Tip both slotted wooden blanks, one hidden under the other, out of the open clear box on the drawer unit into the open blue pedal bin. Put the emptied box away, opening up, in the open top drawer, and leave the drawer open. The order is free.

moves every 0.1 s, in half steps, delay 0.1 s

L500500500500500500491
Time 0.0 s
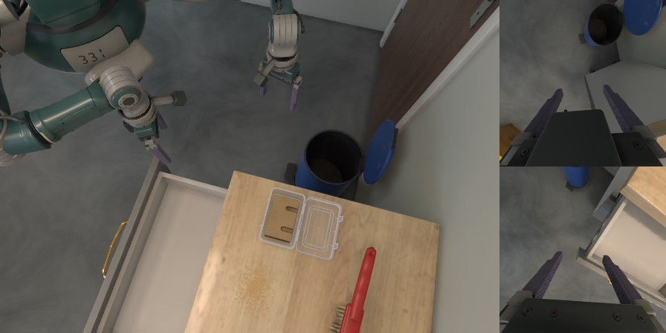C569 R448691335508600500518499402080e392634312 L517704373502600491584494447080e507647433

R495502496 L501498494502504499500
R486506490497500499500 L501496484502510496482
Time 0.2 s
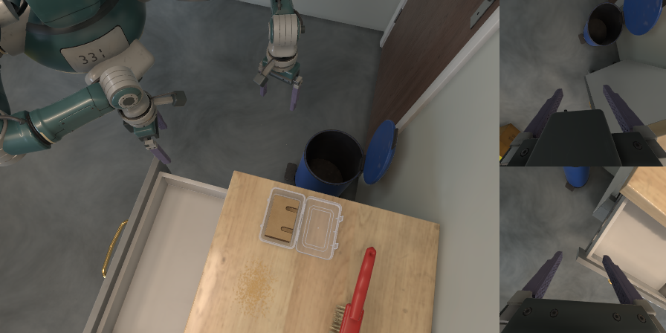C569 R448691335508600500518499402080e392634312 L517704373502600491584494447080e507647433

R469514480494500499500 L502492464502520492500
R453522467493500500500 L503486447504532488475
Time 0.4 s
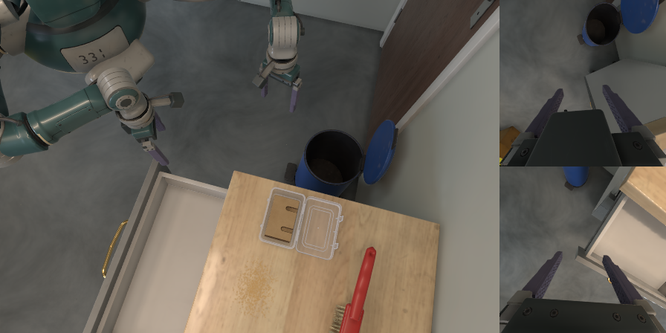C569 R446691333509600499518498402080e391634312 L517703370503600492582493443073e507649431

R438530455490502500500 L505480429506544484500
R427534446487502499500 L507476415506552481483
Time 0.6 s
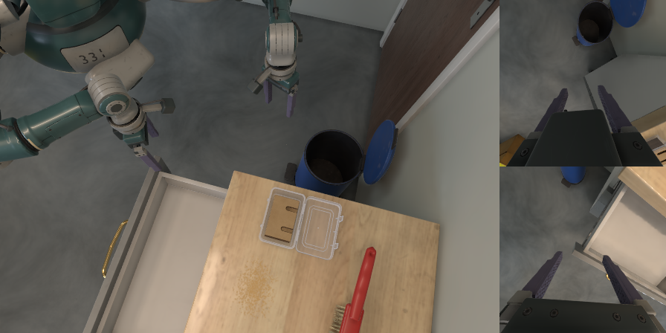C569 R441694330509600496518495402080e386635310 L518701364507600493573490433055e508653425

R421536445487502499500 L506474406508556480500e498500402
R419538442487500499500 L507474403507558478488e497480407
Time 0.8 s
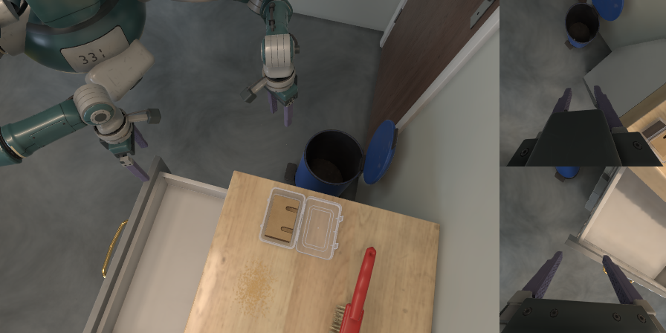C569 R433698324510599492517490402080e378636307 L518699355512599494558488420042e508656415

R419538442487500499500 L508472402507556478500e491476412
R420538443487502499500 L509472399505556479488e482478413
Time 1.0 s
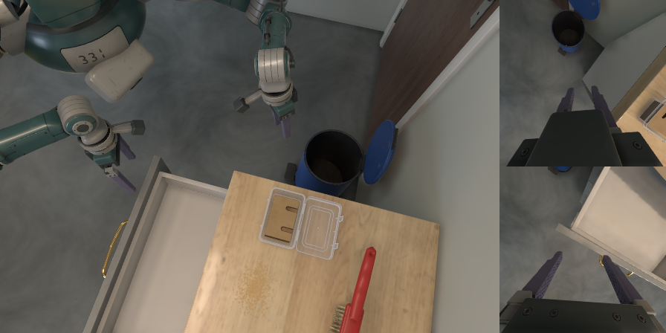C569 R424701318510599487517485403080e369638306 L519696345518598494540487409032e507654405

R420536443486502500500 L507472393505556479500e473474412
R420538443486502500500 L506470389505556479497
